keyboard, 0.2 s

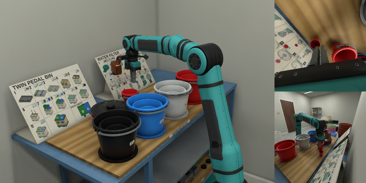R -47 579 1623, 0 100 -1, 52 -1 -85, 5. Camera 722, -2 37 93, 100 4 0

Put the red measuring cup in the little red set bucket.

> a8 f8 w7 z3
